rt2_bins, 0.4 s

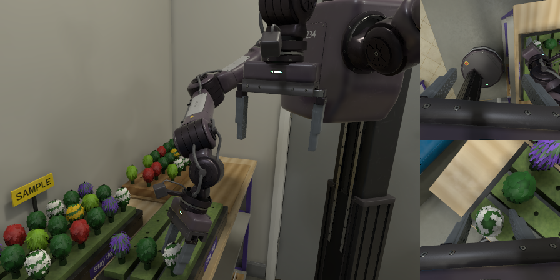R 487 134 114, 38 9 -92, 23 -97 0, 62. L 332 260 417, 0 0 -100, 72 -70 0, 110. Base. Camera 566 690 546, -26 -93 -28, -96 26 2

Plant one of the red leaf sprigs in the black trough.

0 128 125 162 128 128 128 111 128 128 128 128 128 128 0 128 128 128
